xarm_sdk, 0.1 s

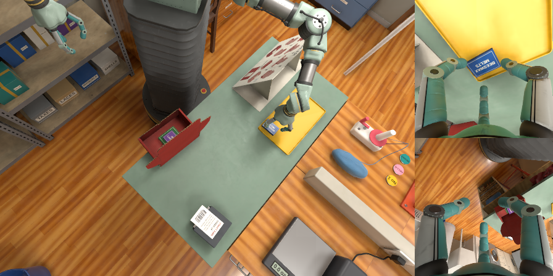R 403 -226 1221, 2 17 -99, 11 98 17, 60, tips 0 -38 146, 33 19 147, -33 19 146. L 354 610 925, 0 0 -100, 47 88 0, 70, tips 0 43 146, 37 -22 147, -37 -21 146. Base. Camera 837 293 1919, -31 2 -95, -24 96 10
right.set_servo_cartesian([403.3, -226.0, 1221.2, 170.1, 0.0, 173.8])
right.set_gripper_position(360)
right.move_thumb(0.0, -37.6, 146.5)
right.move_index(33.2, 19.0, 146.8)
right.move_middle(-33.2, 19.1, 146.3)
left.set_servo_cartesian([354.1, 610.3, 924.7, -179.9, 0.2, 151.7])
left.set_gripper_position(416)
left.move_thumb(0.0, 42.9, 146.3)
left.move_index(37.1, -21.6, 146.6)
left.move_middle(-36.8, -21.2, 146.1)
base.move(0.0, 0.0, 0.0)

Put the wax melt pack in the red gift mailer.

right.set_servo_cartesian([403.5, -225.6, 1221.1, 170.1, -0.1, 173.8])
right.set_gripper_position(361)
right.move_thumb(0.0, -37.7, 146.4)
right.move_index(33.5, 18.8, 146.7)
right.move_middle(-32.8, 19.5, 146.6)
left.set_servo_cartesian([353.4, 610.6, 891.9, -179.9, 0.3, 151.1])
left.set_gripper_position(423)
left.move_thumb(0.0, 43.3, 146.3)
left.move_index(37.6, -22.1, 146.6)
left.move_middle(-36.6, -21.0, 146.1)
base.move(0.1, 0.0, 0.0)
